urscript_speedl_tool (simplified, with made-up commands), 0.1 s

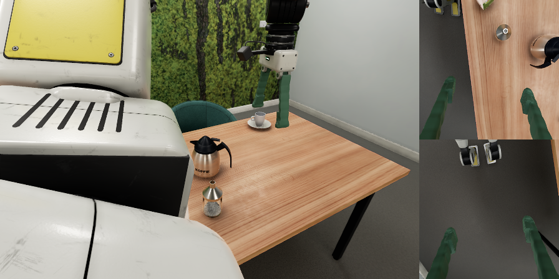R 270 238 7, 0 100 0, -29 0 96, 124. L 160 233 542, 0 100 0, -24 0 97, 124. Camera 1361, 0 50 86, 100 0 0

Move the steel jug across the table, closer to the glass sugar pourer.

right: speedl(in_tool([0.000, 0.000, 0.000, 0.00, 0.00, 0.00]), a=5)
right: rq_move(0)
left: speedl(in_tool([0.034, 0.077, 0.046, 0.00, 0.00, 1.10]), a=5)
left: rq_move(0)
